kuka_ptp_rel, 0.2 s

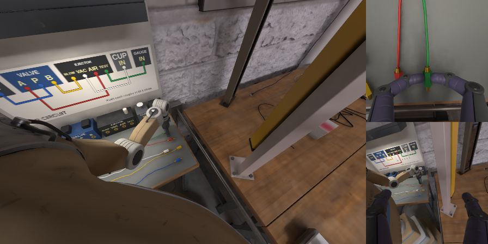R joints 81 118 -38 144 -26 47 -136, 241 -256 544, 45 78 -44, 76 -59 -27, 126, tips 0 -74 146, 0 74 147. L joints 22 3 6 72 5 -94 -138, 425 331 15, 0 0 -100, 61 80 0, 9, tips 0 14 130, 0 -11 131. Torso joints 647. Base. Head 27 51. Camera 82 33 671, 56 29 -78, 45 -89 0

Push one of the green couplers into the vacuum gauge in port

L: PTP_REL {A1 -1.56, A2 -0.95, A3 2.19, A4 4.05, A5 1.41, A6 -0.29, A7 1.45}
L: GRIP(0.0)
L: SET_index({index_x 0.0, index_y 2.5, index_z -0.8})
